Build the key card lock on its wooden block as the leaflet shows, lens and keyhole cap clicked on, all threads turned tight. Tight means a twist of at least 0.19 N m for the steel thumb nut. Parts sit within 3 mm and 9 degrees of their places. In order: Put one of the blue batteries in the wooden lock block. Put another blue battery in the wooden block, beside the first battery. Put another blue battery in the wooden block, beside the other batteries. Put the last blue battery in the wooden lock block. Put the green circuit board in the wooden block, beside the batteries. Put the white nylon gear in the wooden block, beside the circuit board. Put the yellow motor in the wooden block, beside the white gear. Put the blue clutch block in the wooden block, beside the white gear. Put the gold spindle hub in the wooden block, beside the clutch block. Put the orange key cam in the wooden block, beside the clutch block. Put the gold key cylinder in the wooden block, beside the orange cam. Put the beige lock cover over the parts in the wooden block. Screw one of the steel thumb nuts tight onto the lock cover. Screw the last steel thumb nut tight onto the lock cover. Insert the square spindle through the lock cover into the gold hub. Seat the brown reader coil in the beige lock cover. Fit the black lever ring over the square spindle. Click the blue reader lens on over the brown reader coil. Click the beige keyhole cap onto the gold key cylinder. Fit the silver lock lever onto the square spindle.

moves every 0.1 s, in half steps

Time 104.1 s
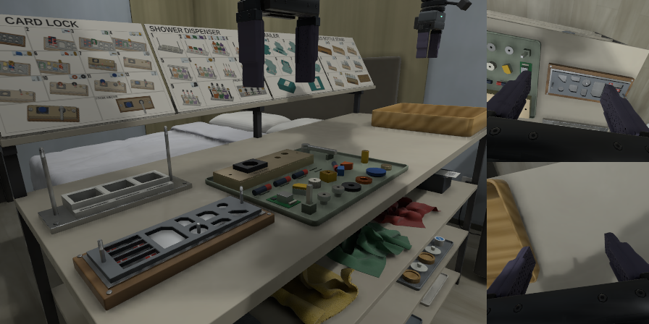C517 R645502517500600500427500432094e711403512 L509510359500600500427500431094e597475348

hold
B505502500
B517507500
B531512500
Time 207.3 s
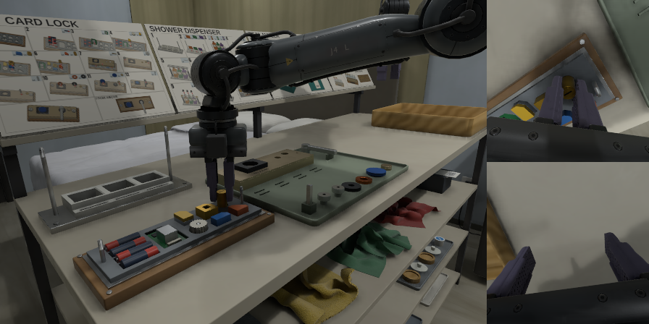C517 R621519529500600500427500432094e687420523 L485561384500600499600500497019e569491366

hold
hold
L498496501
L497484500
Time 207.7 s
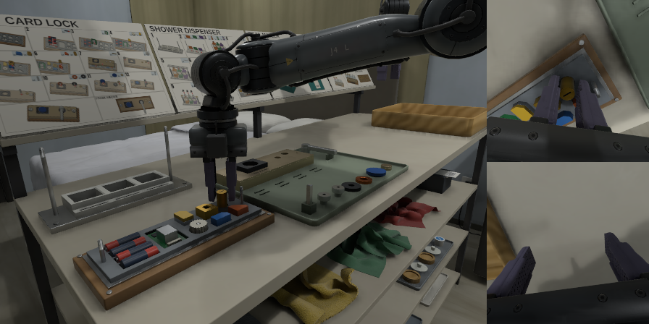C517 R621519529500600500427500432094e687420523 L485561384500600499600500497025e569491367

L500470500
L503452503
L506444516500496500500
L510458544502484499500
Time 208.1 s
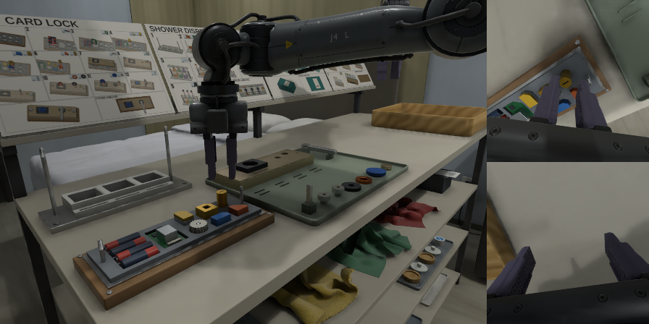C517 R621519529500600500427500432094e687420523 L486551386499600499600501498025e567491360

L518478566502474499500
L520492574500470500500
L522500573500468500540
L519500573502466499540
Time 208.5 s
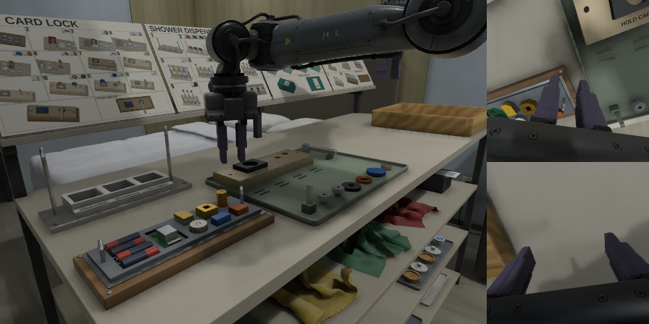C517 R621519529500600500427500432094e687420523 L491549403500600499597500523025e564490362

L519500573502466499540
L519498573500466500540
L522500573500466500540e494494536
L522500573502466499537
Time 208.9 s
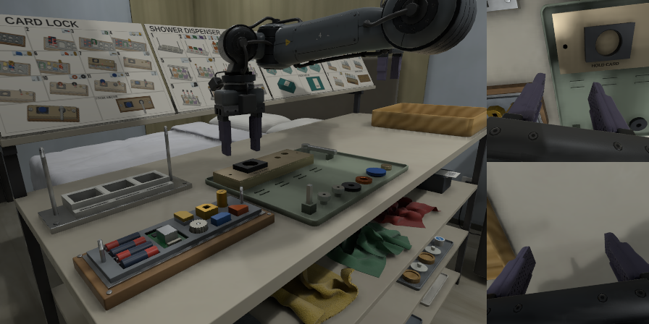C517 R621519529500600500427500432094e687420523 L495549419500600500588500548066e561489370

L520500572502468499500
L519502573500468500500
L518510566500472500500
L512530542501484502500
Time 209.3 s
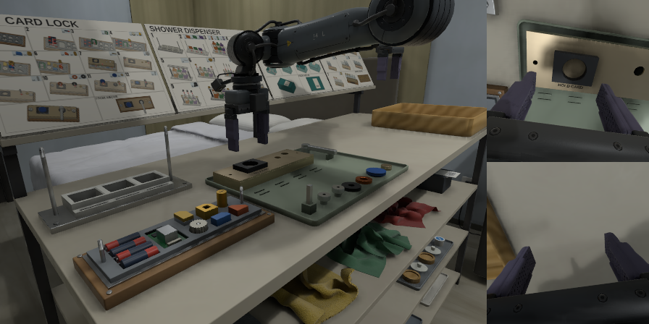C517 R621519529500600500427500432094e687420523 L499550434500600500575500567082e561486383

L507546521501494502500
L504542507500498500500
L498526501
hold
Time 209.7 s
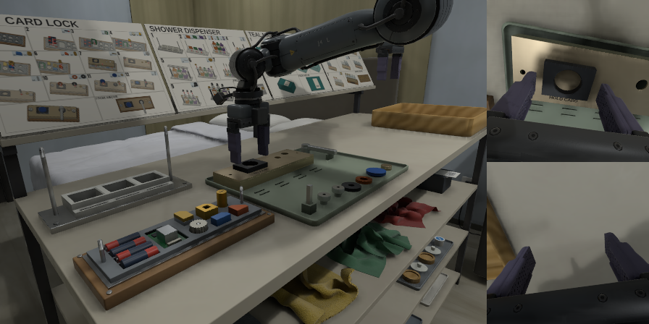C517 R621519529500600500427500432094e687420523 L499558436500600500573500568082e565484391

L502504499
L502502499
hold
L499502498
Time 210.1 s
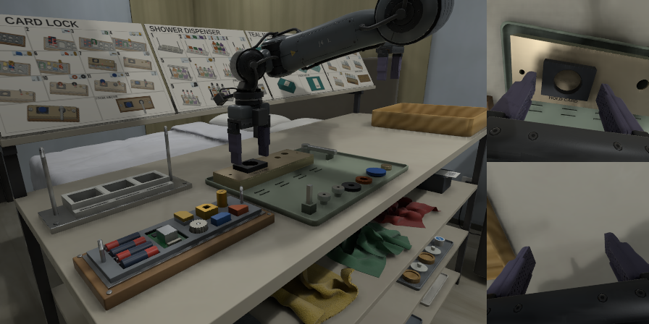C517 R621519529500600500427500432094e687420523 L499558436500600500574500568082e566484391

L497512500498498501500
L498520501
L501522502
L500520500
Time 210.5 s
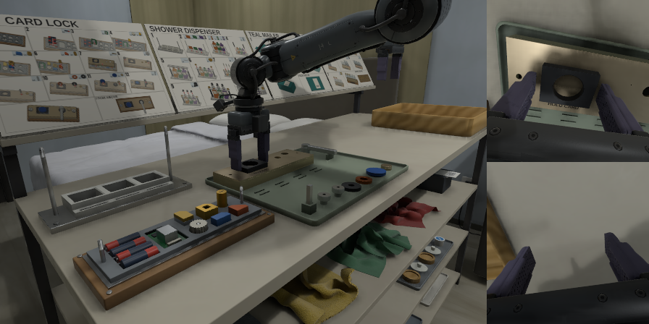C517 R621519529500600500427500432094e687420523 L499563436500600499573500568082e566483392

L500512500
hold
hold
L500500500500500500478
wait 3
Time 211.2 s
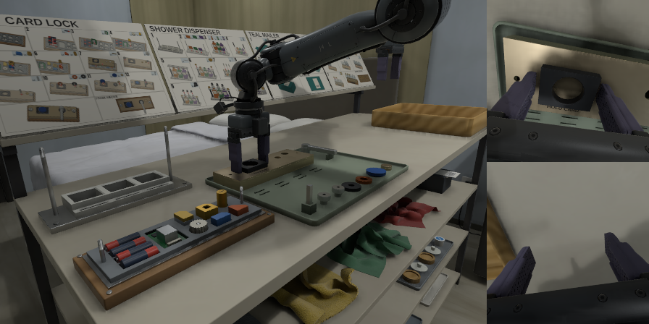C517 R621519529500600500427500432094e687420523 L499564436500600500573500569082e567483393

hold
hold
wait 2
L500496500
L499484498
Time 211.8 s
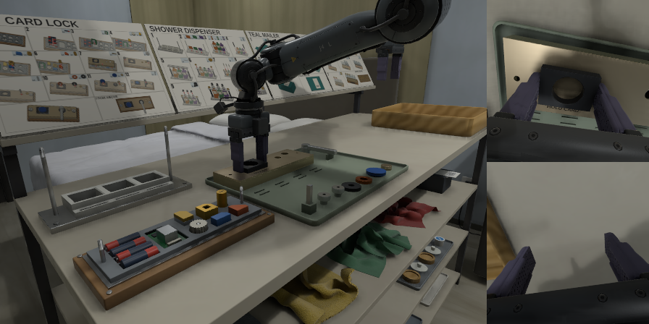C517 R621519529500600500427500432094e687420523 L499563436500600499573501569070e567483393

L497466500
L495446497
L491430486e466512456
L483430464499500496500e443514425
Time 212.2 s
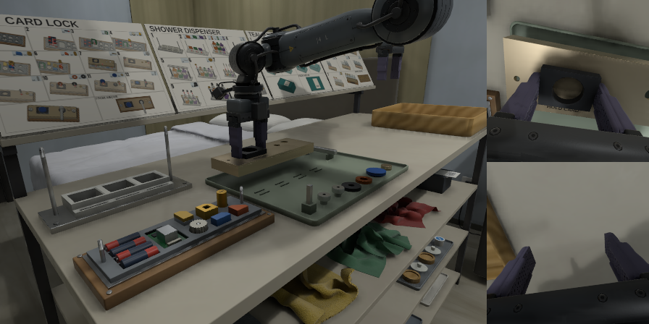C517 R621519529500600500427500432094e687420523 L498552434499600500573501568070e563485387

L476444442495500494500e438512409
L466466424494500492500e455508418
L461484413e475506438
L458494408e489504452
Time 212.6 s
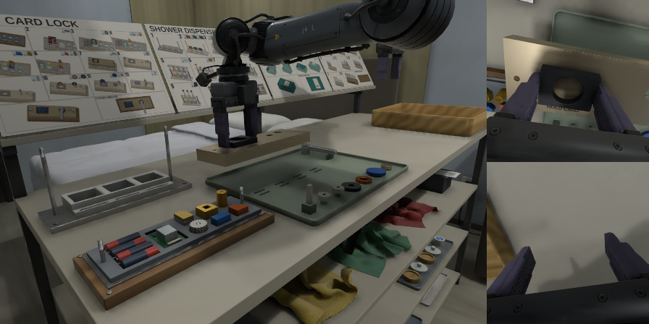C517 R621519529500600500427500432094e687420523 L492544418503600496573500568070e553487370

L456496406e495504460
L455498405e496502464
L453498406e496502470
L453498406e495500475
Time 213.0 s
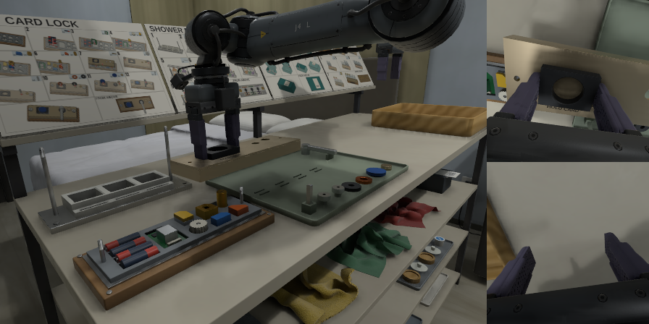C517 R621519529500600500427500432094e687420523 L483544400503600496573500568070e552487362

L455498408e493498479
L456498406e489498483
L456498406e486496486
L453496406e481492490
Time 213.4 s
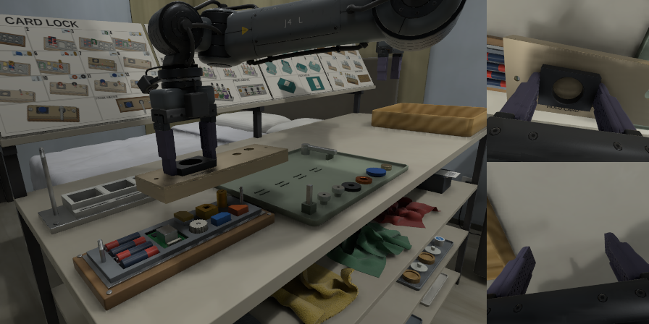C517 R621519529500600500427500432094e687420523 L473544379503600496573500568070e550487358

L455496408e477490491
L459498412e472490492
L462500423e475490498
L471508446505500503500e486494511
